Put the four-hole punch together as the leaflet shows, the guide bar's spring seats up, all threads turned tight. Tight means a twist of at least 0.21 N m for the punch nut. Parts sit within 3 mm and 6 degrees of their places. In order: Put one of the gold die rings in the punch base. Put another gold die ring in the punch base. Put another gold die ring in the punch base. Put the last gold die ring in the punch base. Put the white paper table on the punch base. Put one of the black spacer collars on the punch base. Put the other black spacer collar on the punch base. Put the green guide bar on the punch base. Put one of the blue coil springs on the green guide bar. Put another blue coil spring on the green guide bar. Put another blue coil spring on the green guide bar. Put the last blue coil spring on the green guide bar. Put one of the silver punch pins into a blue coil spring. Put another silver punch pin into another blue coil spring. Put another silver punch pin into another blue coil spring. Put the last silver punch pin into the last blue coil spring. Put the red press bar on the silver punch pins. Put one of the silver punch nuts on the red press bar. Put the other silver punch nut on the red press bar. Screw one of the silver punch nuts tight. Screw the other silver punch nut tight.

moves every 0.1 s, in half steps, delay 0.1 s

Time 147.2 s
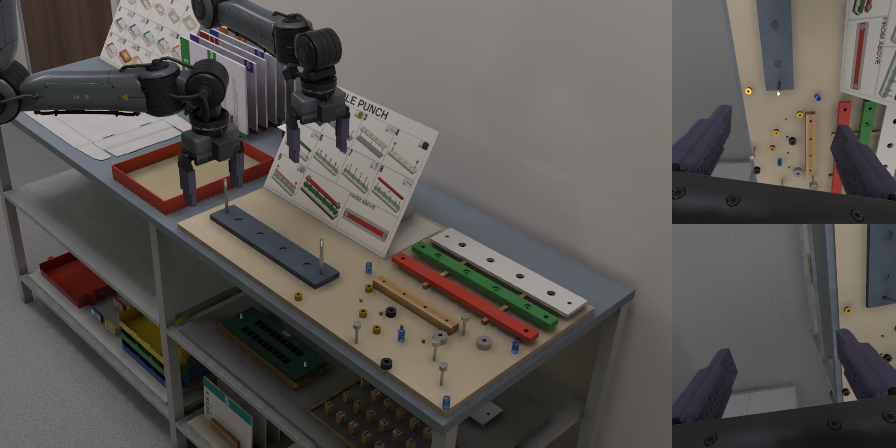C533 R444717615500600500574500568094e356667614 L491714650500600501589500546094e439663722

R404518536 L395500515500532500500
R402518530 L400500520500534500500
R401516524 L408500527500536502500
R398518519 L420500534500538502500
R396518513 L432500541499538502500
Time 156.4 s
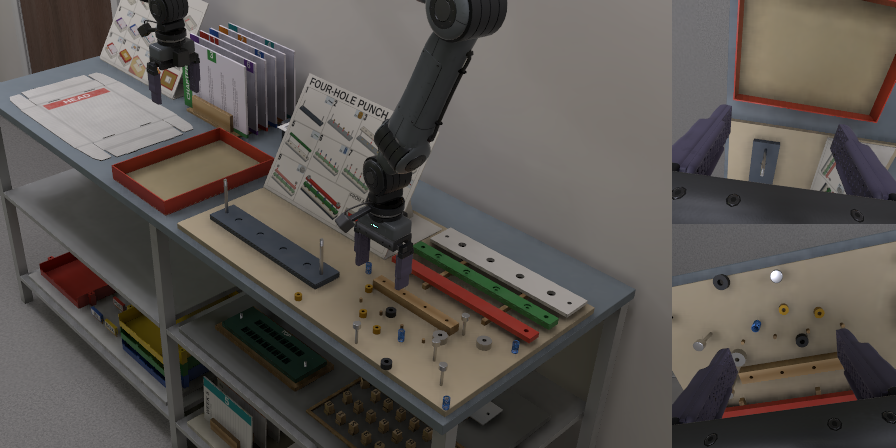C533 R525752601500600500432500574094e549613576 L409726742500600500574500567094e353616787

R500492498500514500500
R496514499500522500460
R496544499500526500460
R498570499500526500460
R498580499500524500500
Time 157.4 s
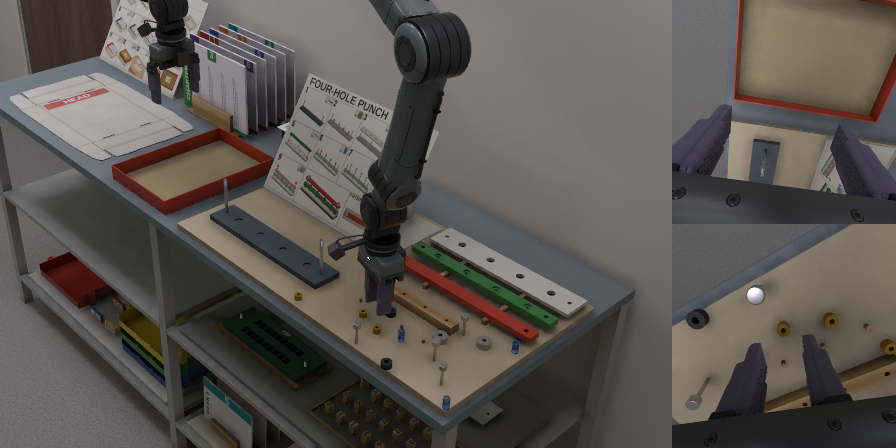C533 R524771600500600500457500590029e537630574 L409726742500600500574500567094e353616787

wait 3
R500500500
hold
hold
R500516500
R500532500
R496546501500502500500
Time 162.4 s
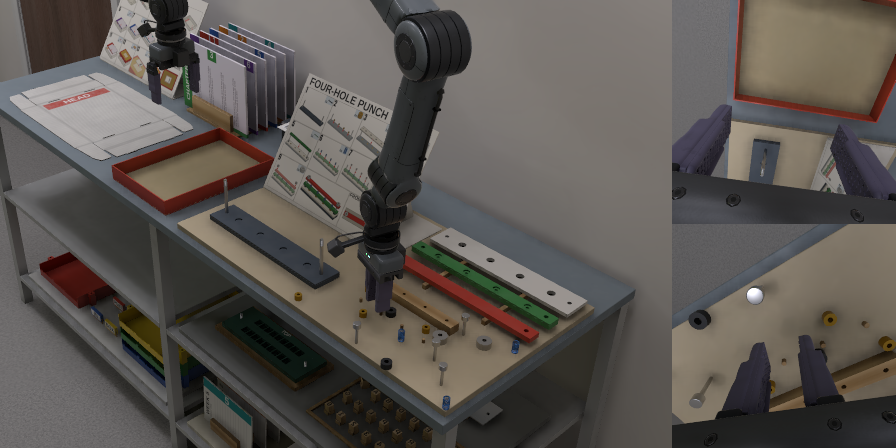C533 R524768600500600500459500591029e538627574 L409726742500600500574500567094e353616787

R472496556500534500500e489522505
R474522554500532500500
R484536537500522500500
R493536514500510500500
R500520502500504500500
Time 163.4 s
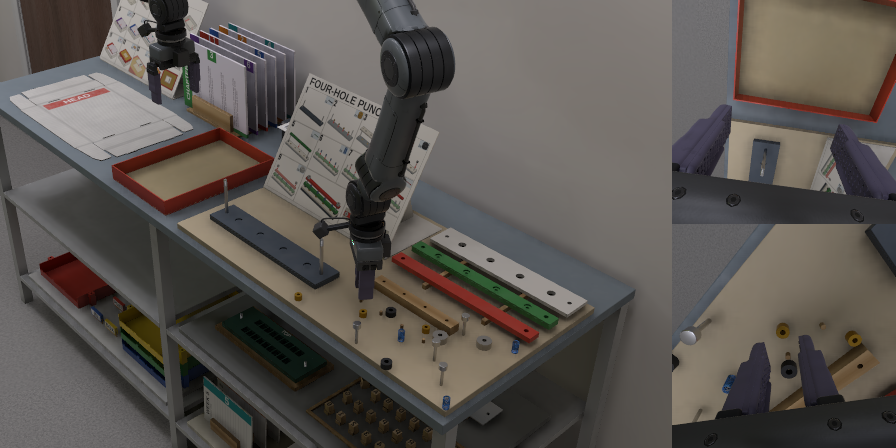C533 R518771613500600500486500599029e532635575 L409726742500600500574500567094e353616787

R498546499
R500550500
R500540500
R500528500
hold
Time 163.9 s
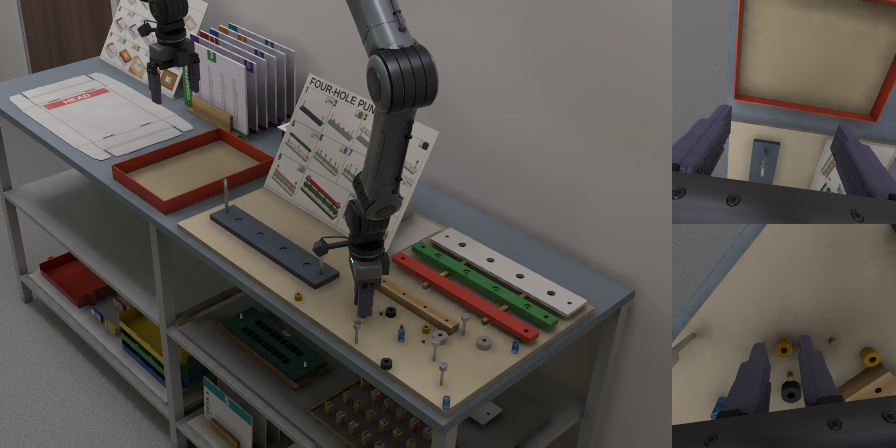C533 R518782613500600500486500599029e527644578 L409726742500600500574500567094e353616787

R500504500
hold
R500500500500500500471
hold
hold
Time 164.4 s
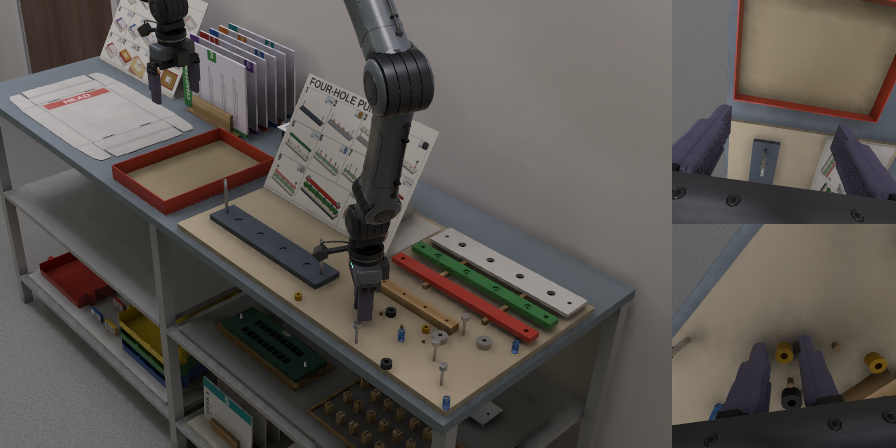C533 R518784613500600500486500599029e526645579 L409726742500600500574500567094e353616787

hold
hold
hold
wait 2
R500484500
R499462502
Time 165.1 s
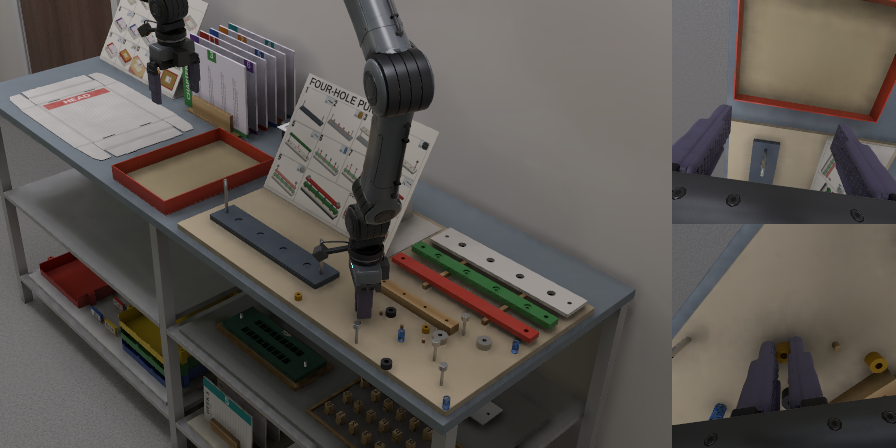C533 R518784613500600500486500599014e526645579 L409726742500600500574500567094e353616787

R495436505500504500500
R489416513500506500500
R475412531500510500500e531448484
R460422549500514500500e520466491
R445438563500514500500
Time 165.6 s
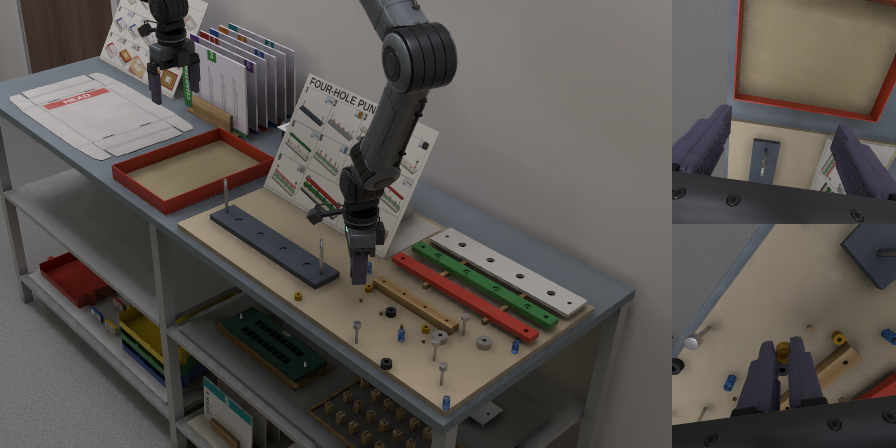C533 R513764618500600500492500600014e532633574 L409726742500600500574500567094e353616787

R439452570500514500500
R434468576500516500500
R433478580500516500500
R432488582500514500500
R432494582502514500500
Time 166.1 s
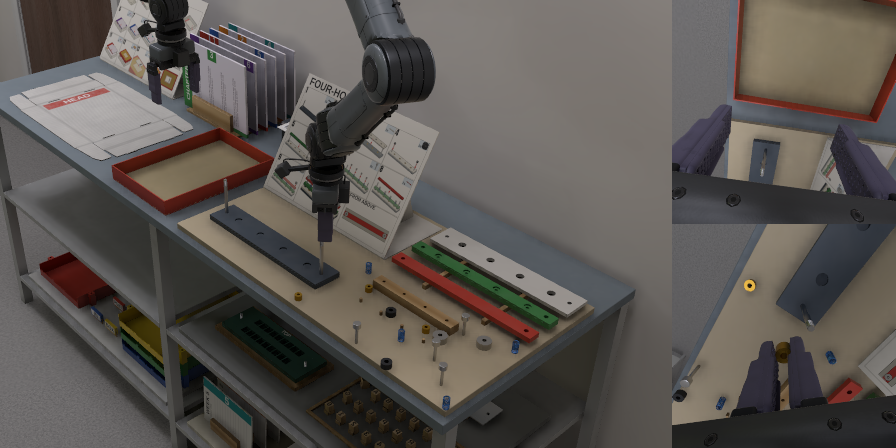C533 R496754638500600500506500600014e525638574 L409726742500600500574500567094e353616787

R431500581502514500500e443570538
R433506580500514498500e451576553
R433512580500514498500e454576565
R431514581500514500500e456572572
R433518580500512500500e457566578
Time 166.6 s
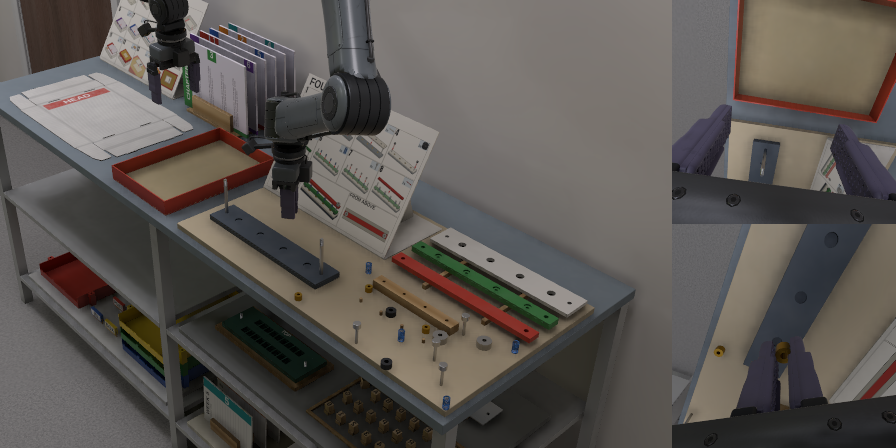C533 R477755660500600500520500598014e509658586 L409726742500600500574500567094e353616787

R435522580500508500500e456558581
R434526578501504504500e448546572
R436532577502502508500e439532562
R438536575502502510500
R439542572502500510500
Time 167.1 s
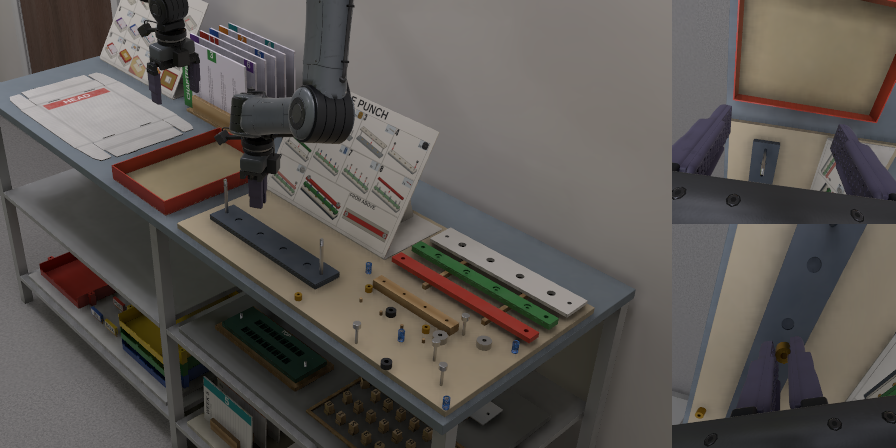C533 R459763682497600501525500597014e496673607 L409726742500600500574500567094e353616787

R443552563502500508500
R453560553504500507500
R475552531504500509500
R492538510502500510500
R502522500
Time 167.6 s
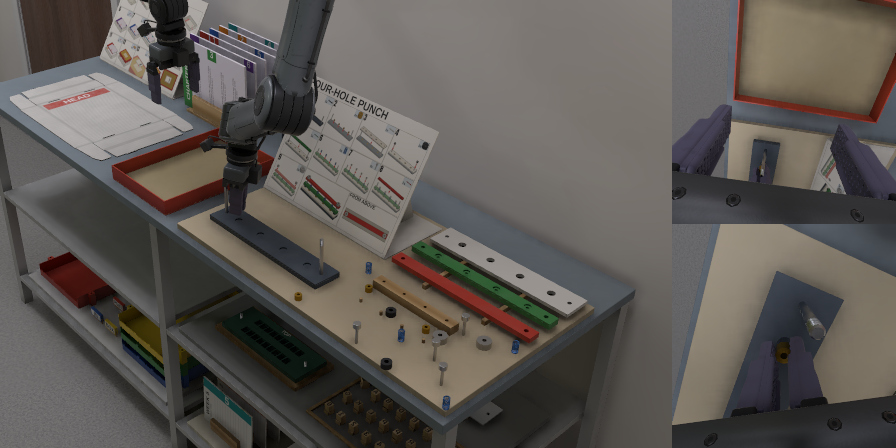C533 R447777696489599503525500597014e479675622 L409726743500600500574500567094e353616787

hold
hold
hold
R502506500
R502512500
R502510500
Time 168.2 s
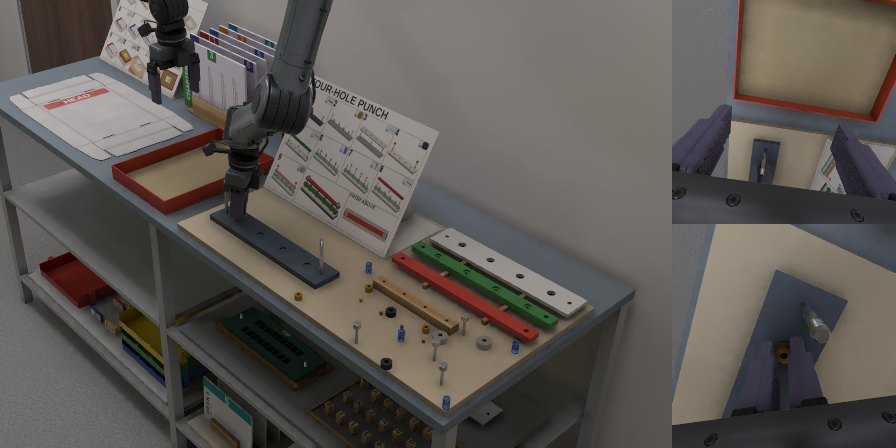C533 R448779695488599503525500597014e478675622 L409726742500600500574500567094e353616787

R504506499
R504504499
R504504499499500496500
R500502500498500490500
R500504500496500484500e512508524
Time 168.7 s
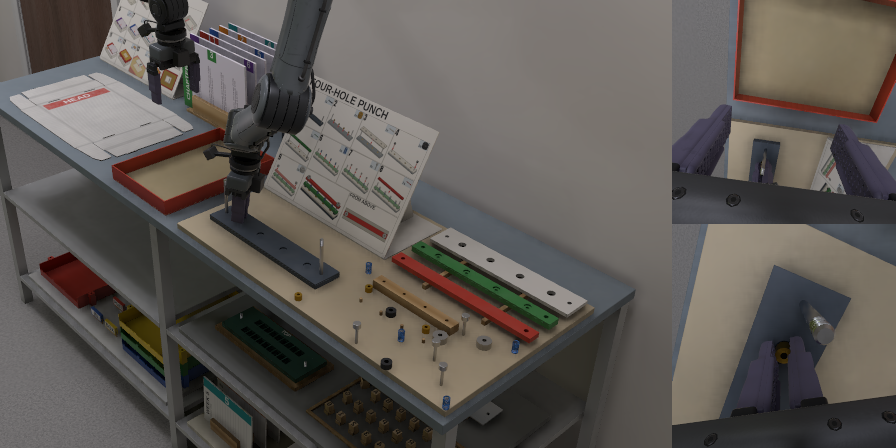C533 R448781695489599503525500597014e478676623 L409726742500600500574500567094e353616787

R498504500496500484500
R499502502497500488500
R499502502499500494500
R500502500
hold
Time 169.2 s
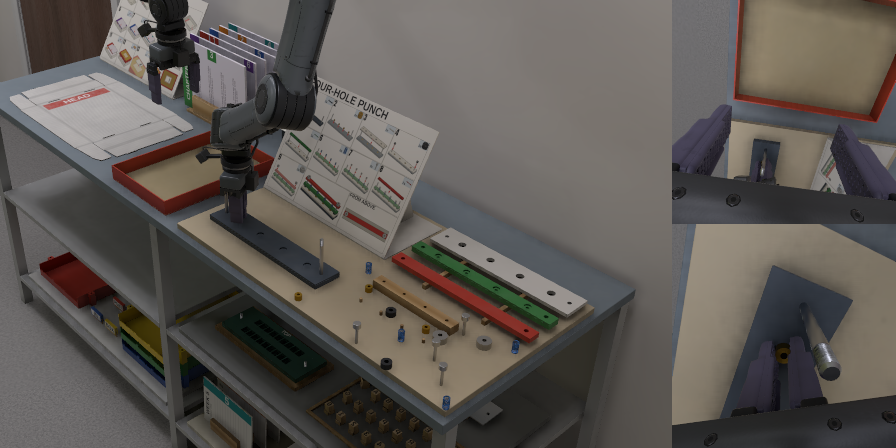C533 R448781696500600500525500597014e479677629 L409726742500600500574500567094e353616787

hold
R500502500500500500511
hold
hold
hold
hold
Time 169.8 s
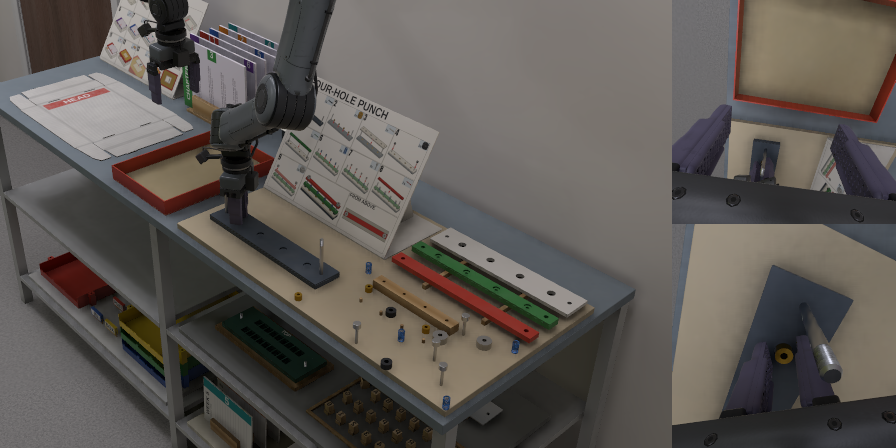C533 R448781696500600500526500597025e479677629 L409726742500600500574500567094e353616787

hold
R500490498
R501474496
R510458481500500500504
R525442457
R537442431e557490422
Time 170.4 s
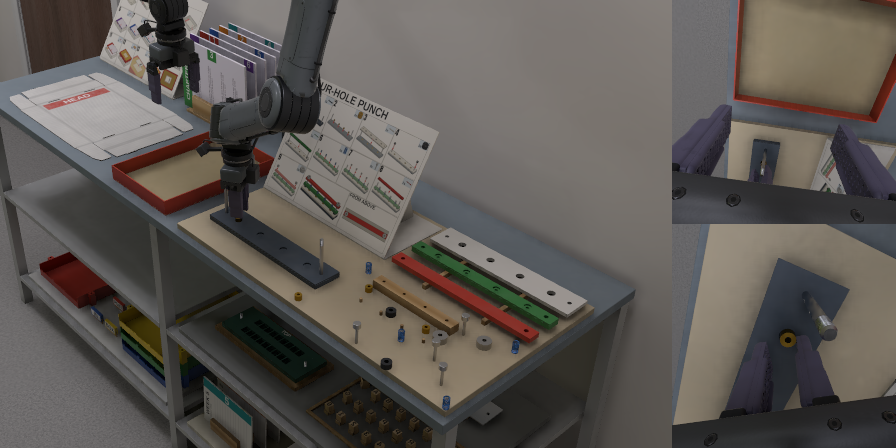C533 R450774693500600500525500597025e481677625 L409726743500600500574500567094e353616787

R543452415
R548464408
R549474404
R553482403e549454414
R553488403e549448420
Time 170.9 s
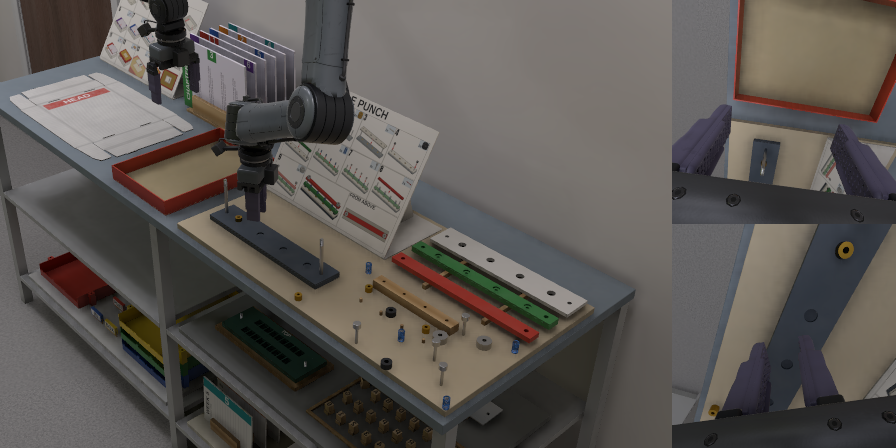C533 R462763669500600500526500597029e495670602 L409726742500600500574500567094e353616787

R551492405e543442424
R551496403e543438430
R551502403e545438440
R551508403e547440449
R548516408e544448462
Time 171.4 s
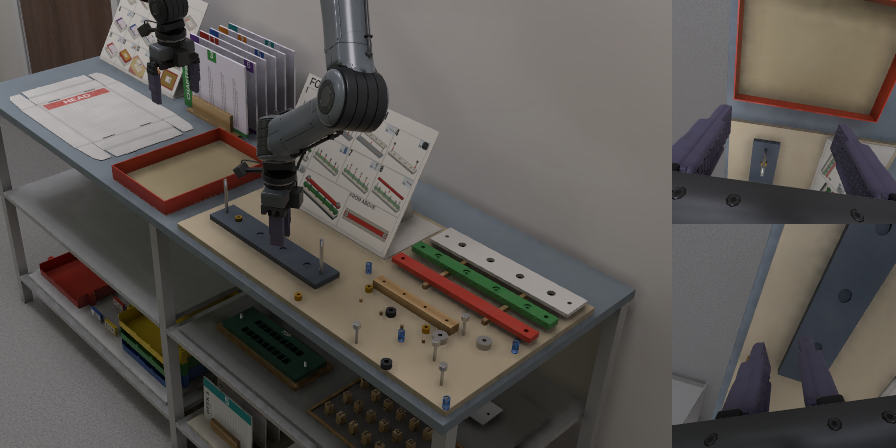C533 R476762642500600500525500597029e508654582 L409726742500600500574500567094e353616787

R545528415
R532536439
R515538468
R504528491
R502512500
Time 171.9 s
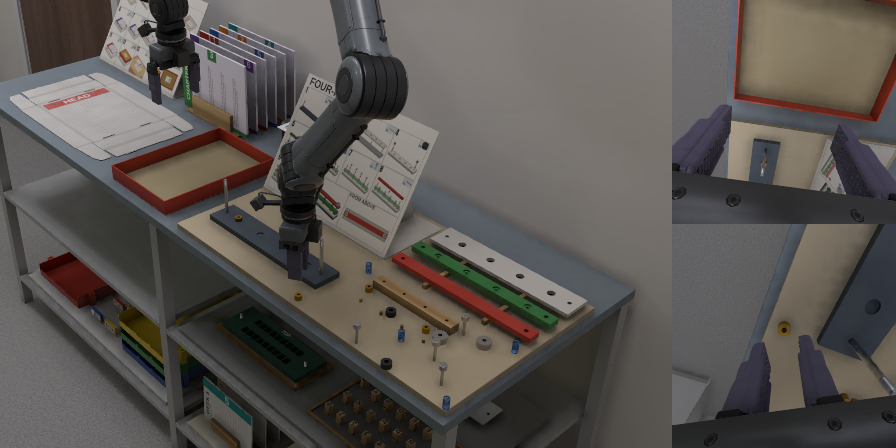C533 R485770626500600500526500597029e515646576 L409726742500600500574500567094e353616787

R502502500
hold
hold
R498516500
R500534500
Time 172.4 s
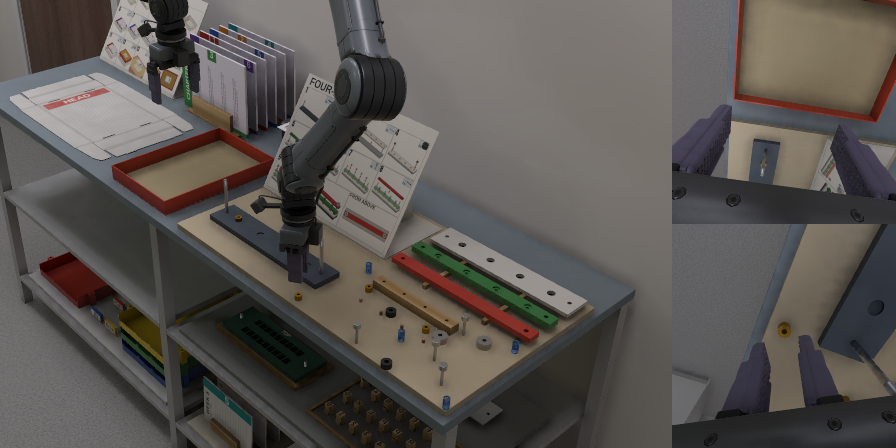C533 R485771626500600500525500597029e515647577 L409726742500600500574500567094e353616787

R499546502
R500550502
R500542502
R500528500
hold
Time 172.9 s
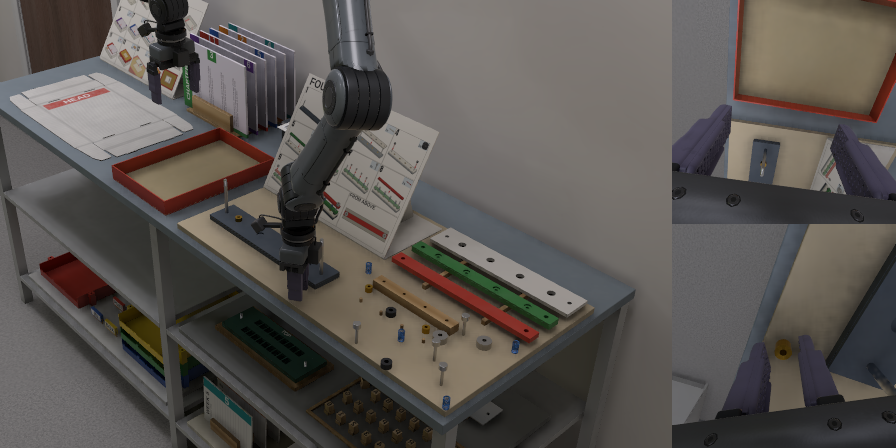C533 R485783626500600500525500597029e510653581 L409726742500600500574500567094e353616787

R502502500
R502500500500500500471
hold
hold
hold
hold
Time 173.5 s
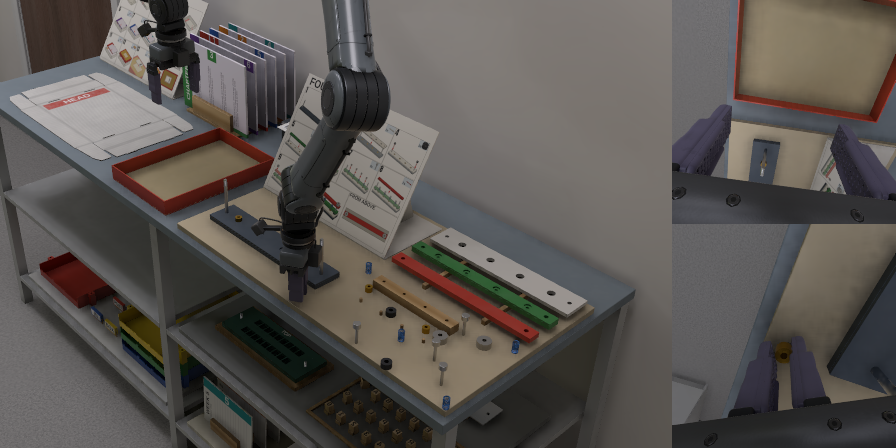C533 R485784626500600500525500597015e509654582 L409726742500600500574500567094e353616787

hold
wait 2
R500484500500498500500e513492495
R497464505500496500500e519484487
R491442521500490500500e519480485
R479426542500482500500e518482489
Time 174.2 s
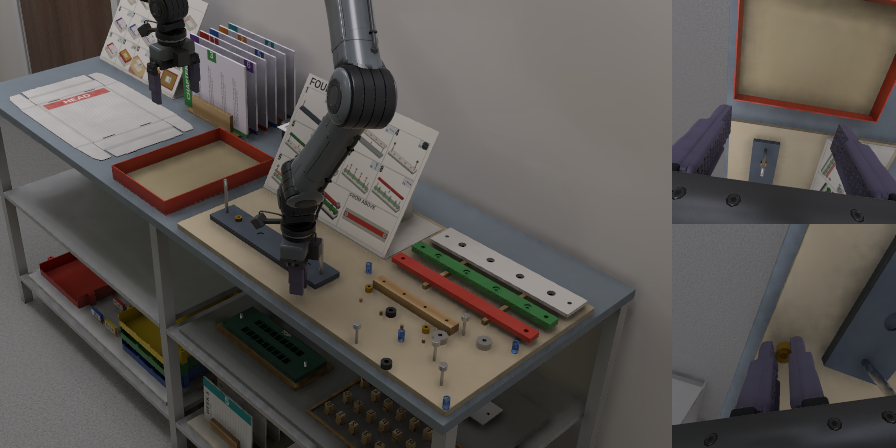C533 R484779627500600500523500597015e512652581 L409727742500600500574500567094e353616787

R472432564500476500500
R464450581500472500500
R459466594500472500500
R458478597500472500500
R458490599500472502500e482556560
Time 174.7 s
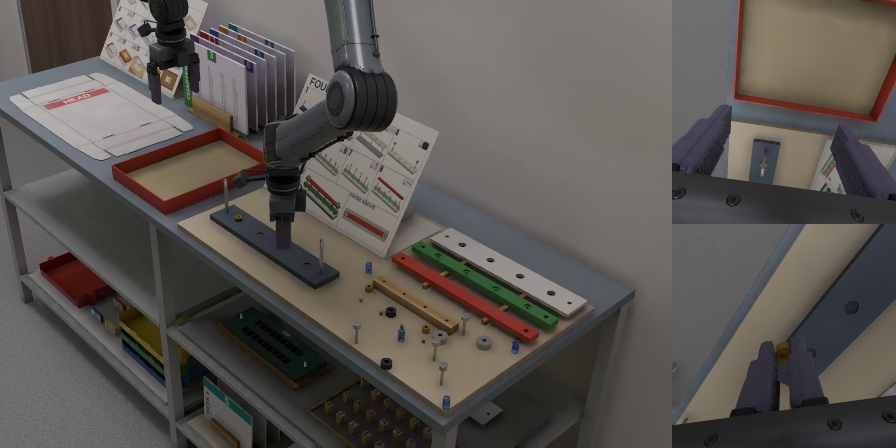C533 R475764647500600500499500600015e512655583 L409726742500600500574500567094e353616787

R456502599499472506500e479556565
R458514599498472509500e469552567
R459524592498472509500
R465542583498472509500
R473556566498474509500
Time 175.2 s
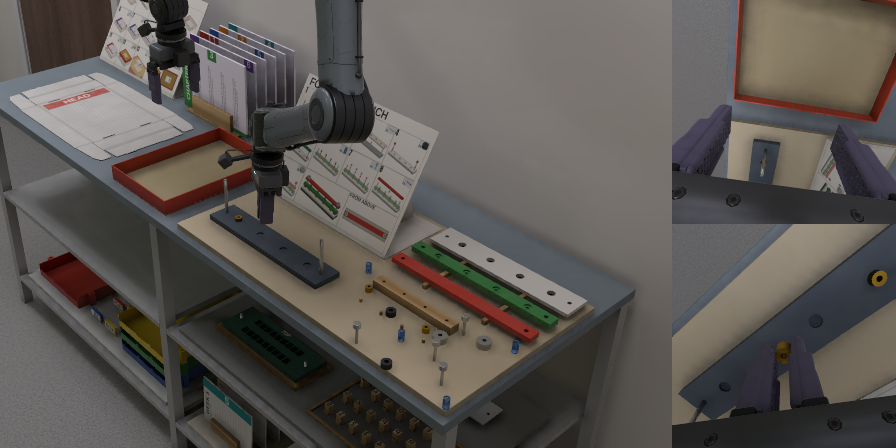C533 R464768674494600498472500596015e504670601 L409726742500600500574500567094e353616787

R484552537498482509500
R495540512498492509500
R500522498
hold
hold
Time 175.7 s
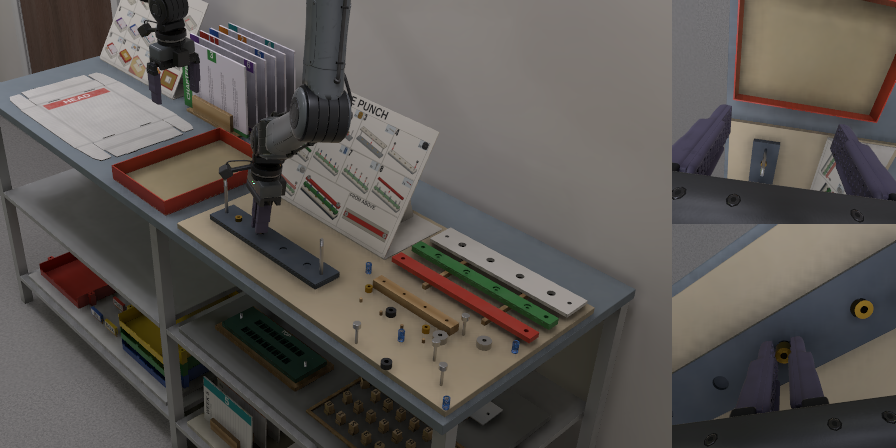C533 R461778681488599496462500592015e495675612 L409726742500600500574500567094e353616787

R500508500
R500514500498500500500
R502510501
R504506501
R504504501
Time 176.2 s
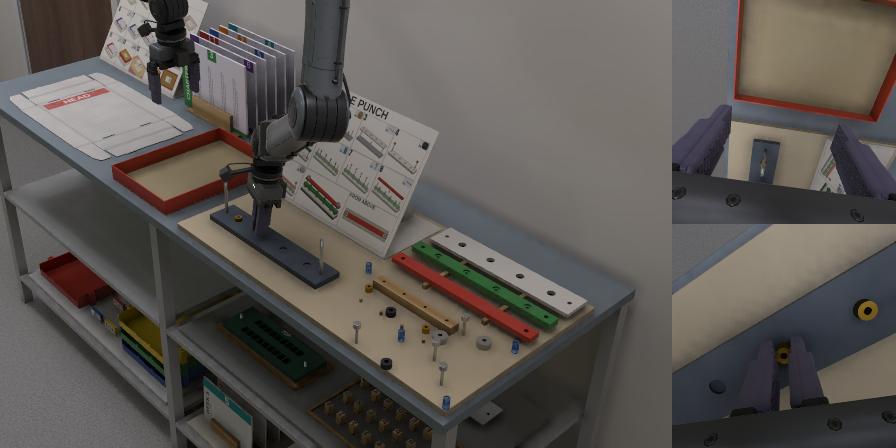C533 R461780681488599495462500592015e494675613 L409726742500600500574500567094e353616787

R507504502501500496500
R505506503505500488500
R504508501506500484500
R500504500507500486500
R500502500505500488500
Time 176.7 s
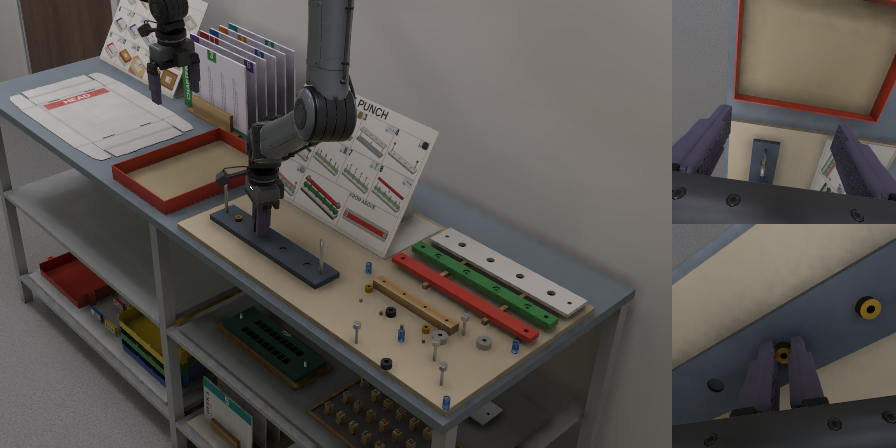C533 R462781681496600498461500592015e497676615 L409726742500600500574500567094e353616787

R500502500
hold
hold
R500502500500500500510
hold
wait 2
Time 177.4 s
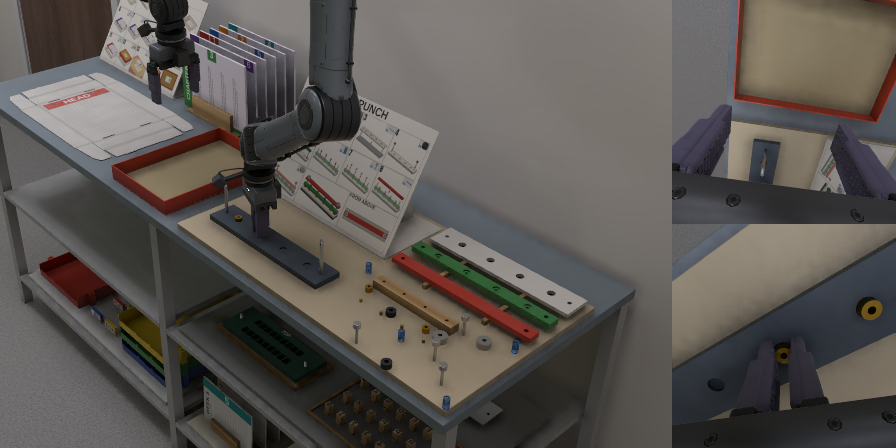C533 R462781681500600500462500592015e499676616 L409726742500600500574500567094e353616787

hold
R498500500
R500490500
R502474500
R519458493500500500504
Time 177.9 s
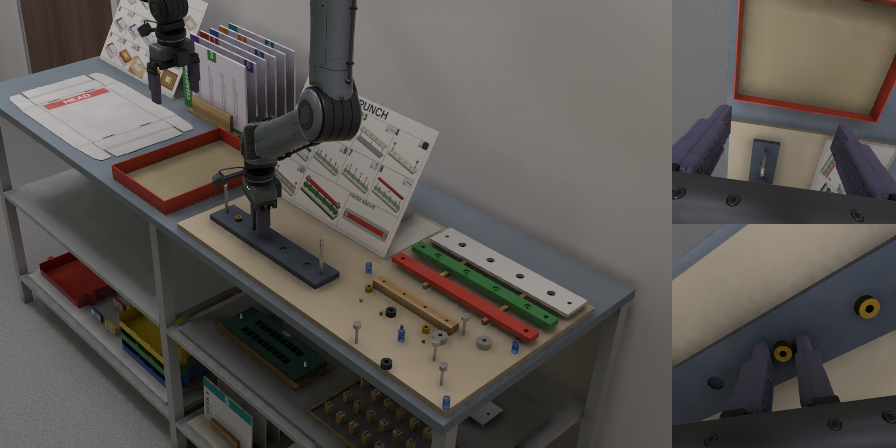C533 R462780681500600500462500592025e499676616 L409726742500600500574500567094e353616787

R548446484500498500500e547482458
R573444472
R588454464500498500500
R590466455500496500500
R593474449
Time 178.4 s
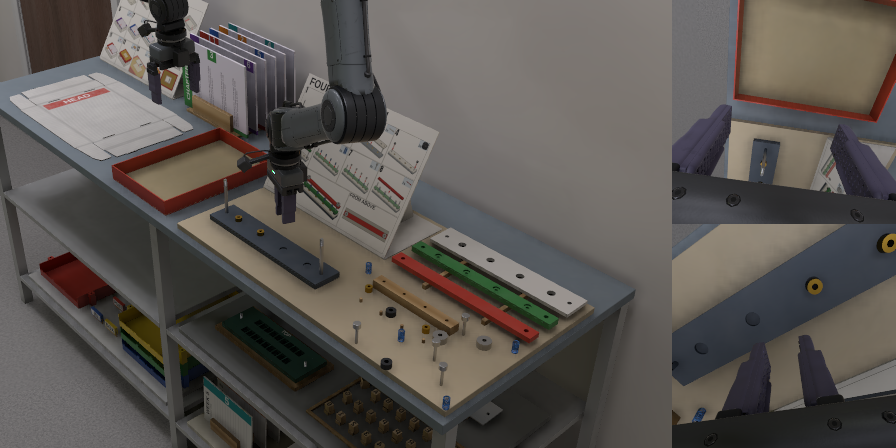C533 R478766675500600500460500592029e509670603 L409726742500600500574500567094e353616787

R591480443
R588486438500498500500e521450441
R585492434500496500500e527450450
R583496428e530450456
R574502424e534450461
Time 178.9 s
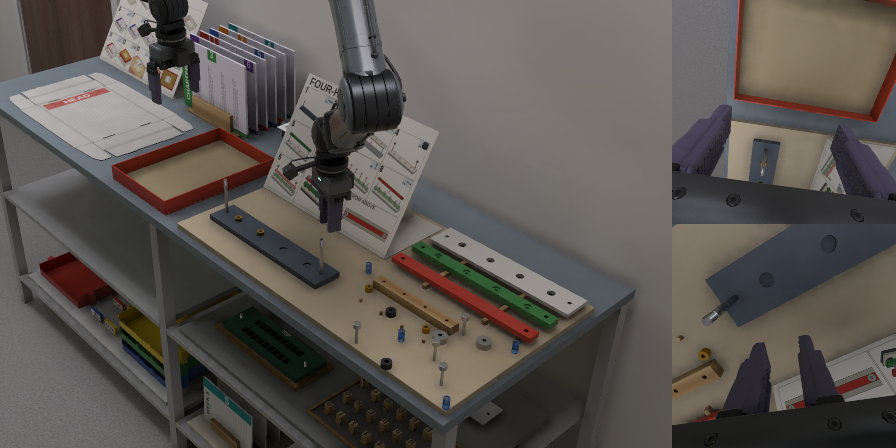C533 R503762658500600500457500590029e515657586 L409726742500600500574500567094e353616787

R571508419
R563516419
R553526423
R537534442
R517536469
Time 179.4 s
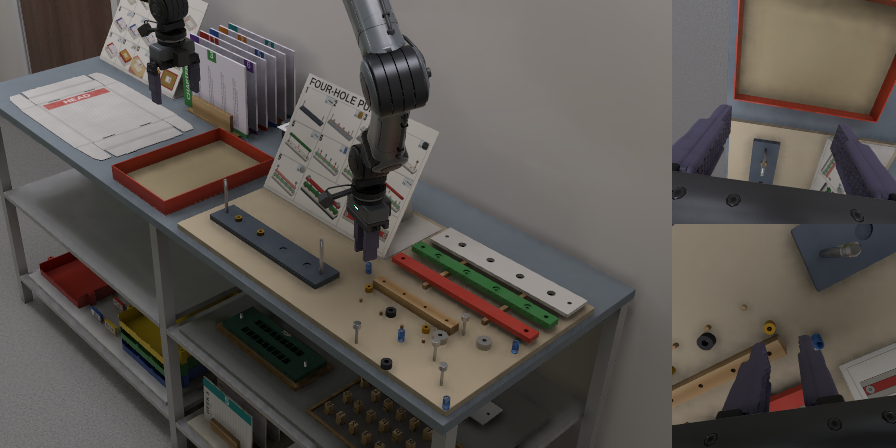C533 R520767636500600500457500590029e524644577 L409726742500600500574500567094e353616787

R504526493
R500512500
hold
hold
R499500502
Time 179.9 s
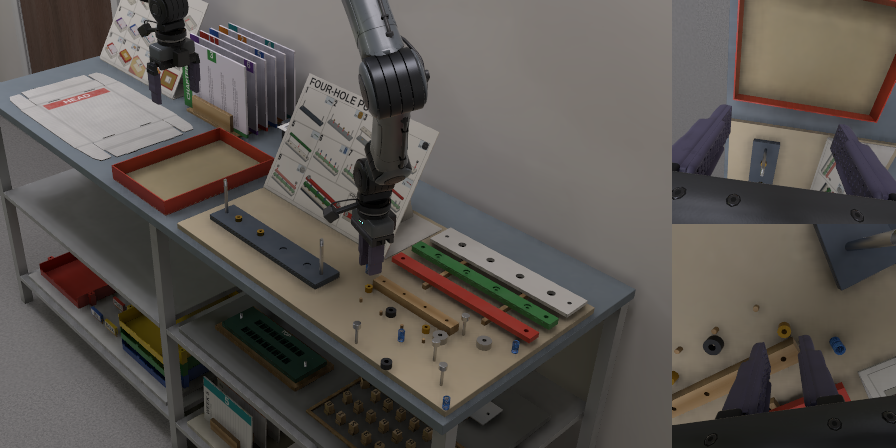C533 R521771634500600500457500590029e523645578 L409726742500600500574500567094e353616787

hold
hold
hold
R499500502
hold
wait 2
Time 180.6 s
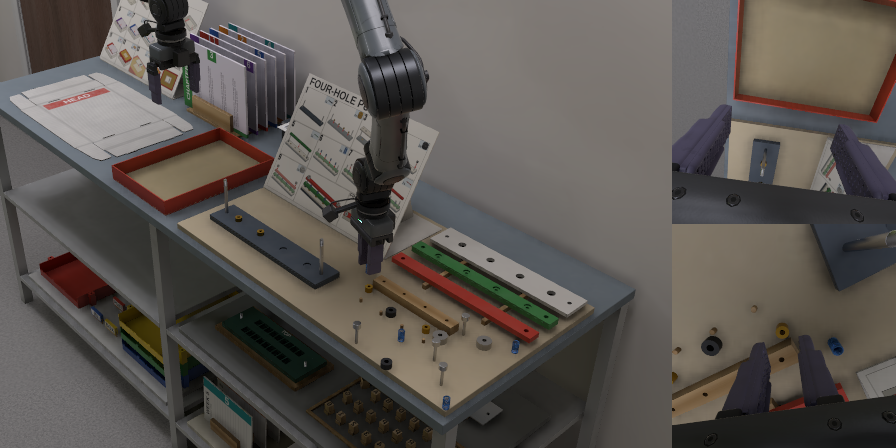C533 R521771634500600500457500591029e523646578 L409726742500600500574500567094e353616787

R501516498
R501532498
R500546500
R500550500
R500542500
